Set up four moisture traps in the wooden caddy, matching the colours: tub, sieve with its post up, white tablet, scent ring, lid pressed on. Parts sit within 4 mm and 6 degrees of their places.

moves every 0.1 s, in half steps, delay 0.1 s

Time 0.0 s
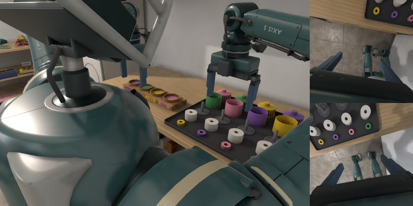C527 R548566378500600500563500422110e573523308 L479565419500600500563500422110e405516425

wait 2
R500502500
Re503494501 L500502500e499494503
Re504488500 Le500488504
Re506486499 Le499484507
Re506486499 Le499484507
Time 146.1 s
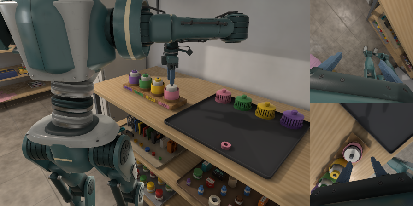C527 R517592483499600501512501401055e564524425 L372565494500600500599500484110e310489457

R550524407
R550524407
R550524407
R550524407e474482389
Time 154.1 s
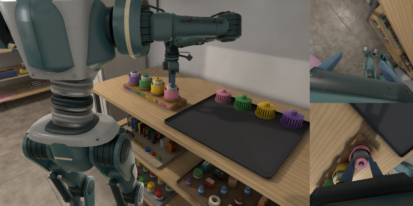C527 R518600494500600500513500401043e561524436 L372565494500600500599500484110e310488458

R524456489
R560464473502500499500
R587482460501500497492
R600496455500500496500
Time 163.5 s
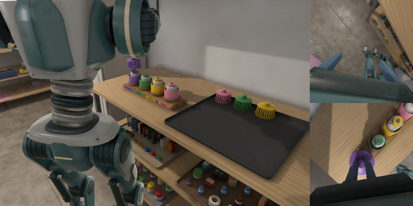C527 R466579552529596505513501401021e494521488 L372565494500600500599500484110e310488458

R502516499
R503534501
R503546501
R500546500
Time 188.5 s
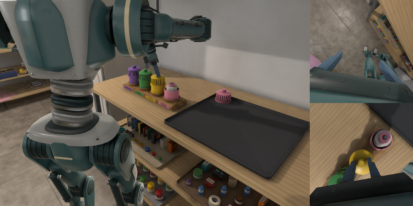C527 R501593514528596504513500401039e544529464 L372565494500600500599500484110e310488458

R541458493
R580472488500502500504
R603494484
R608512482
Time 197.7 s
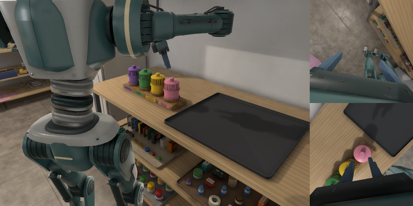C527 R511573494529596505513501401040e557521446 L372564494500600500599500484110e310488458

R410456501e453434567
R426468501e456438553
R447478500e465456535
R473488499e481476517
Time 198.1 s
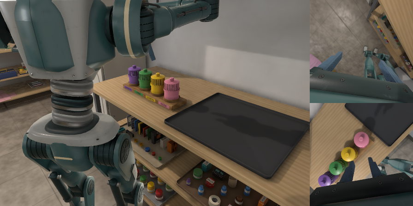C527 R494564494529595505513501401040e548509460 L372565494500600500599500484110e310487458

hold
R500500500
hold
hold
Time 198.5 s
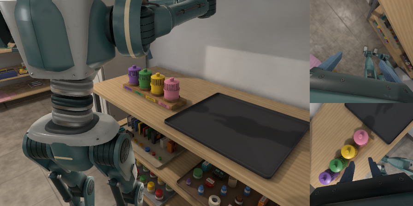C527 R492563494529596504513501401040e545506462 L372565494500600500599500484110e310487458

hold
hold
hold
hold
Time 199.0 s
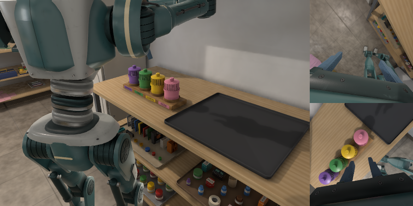C527 R492563494529596504513501401040e545506462 L372565494500600500599500484110e310487458

done
